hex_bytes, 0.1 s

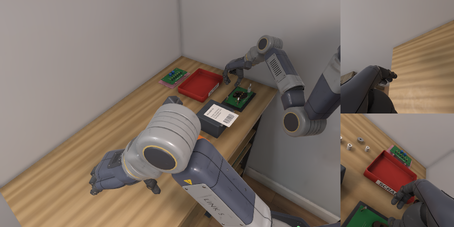R 230 613 780, 0 100 0, -76 0 65, 23, tips 15 28 125, 24 66 126, 6 66 126, -10 40 66, -21 39 60. L -123 420 214, 0 100 0, 96 0 -28, 96, tips 15 12 123, 21 -106 124, 4 -106 125, -13 -107 122, -28 -104 102. Base. Camera 697, -6 71 70, 100 9 0

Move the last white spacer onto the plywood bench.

74673A7F1800800800C108008008008008008008008008008008008008008008008048027FF800800800000800800800800800800800800800800800800800800800800800800
